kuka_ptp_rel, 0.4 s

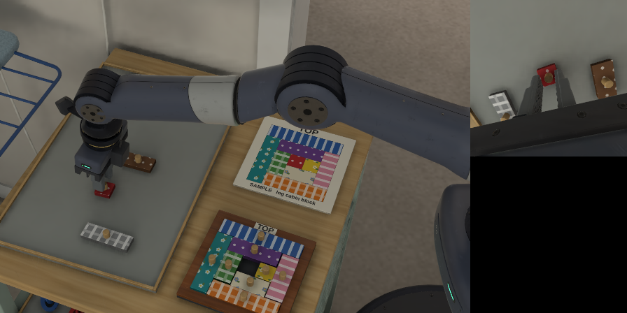R joints 13 82 18 -1 73 8, 753 -165 43, 12 -5 -99, -36 -93 0, 20. Torso joints 538. Base. Camera 542 641 1060, -2 -64 -77, -100 2 1

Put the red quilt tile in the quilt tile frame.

PTP_REL {A1 0.00, A2 0.95, A3 -0.05, A4 -0.01, A5 -0.90, A6 0.02}
